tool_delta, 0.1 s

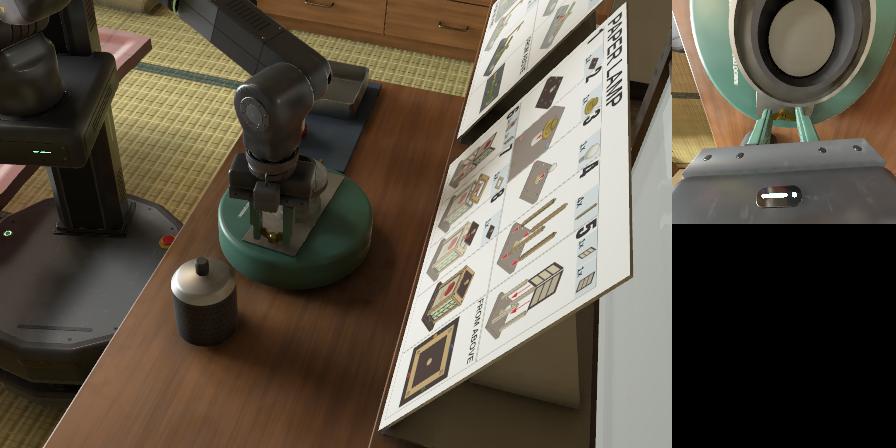R -53 766 810, 0 100 0, 99 0 -16, 33. Camera 849, 3 68 74, 100 -5 0

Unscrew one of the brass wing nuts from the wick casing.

R500500500500499496491
